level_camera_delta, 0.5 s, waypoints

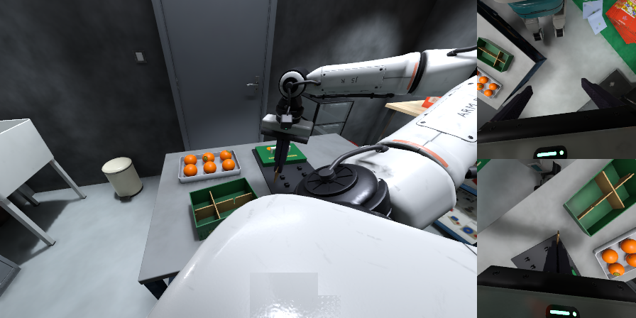R 132 336 421, 0 100 1, -89 0 46, 2. L -352 35 30, 0 100 0, -43 0 -90, 128. Base. Head -64 35. Camera 475, 0 58 81, 100 0 0

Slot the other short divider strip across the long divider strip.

R412508444500434500498 L500500500 B500500500
